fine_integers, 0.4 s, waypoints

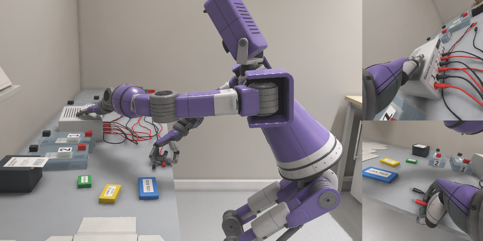R 400 141 -3, -8 40 -91, 98 18 0, 10, tips 17 29 106, 17 65 108, 6 43 74, -10 41 66. L 719 -62 59, 20 -15 -97, -77 59 -25, 30, tips 56 -104 75, 27 -143 97, 5 -154 101, -17 -145 97. Base. Camera 238 1361 518, 8 -96 -27, -99 -10 4
40048,14108,-337,-17836,-21427,-3795,1037,1705,2894,10648,1742,6520,10786,609,4342,7398,-1039,4052,6611,71891,-6231,5945,-13360,26933,-3433,3010,5573,-10372,7471,2694,-14348,9663,451,-15417,10085,-1738,-14477,9738,0,0,0

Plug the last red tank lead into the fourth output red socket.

40220,14011,-537,-17826,-21405,-3756,323,1719,3398,10646,1743,6070,10786,575,4363,7333,-1039,4045,6565,71583,-6041,5533,-13557,27341,-2487,1365,5581,-10371,7475,2798,-14054,10025,524,-12418,12384,-1616,-14059,10187,1,7,0
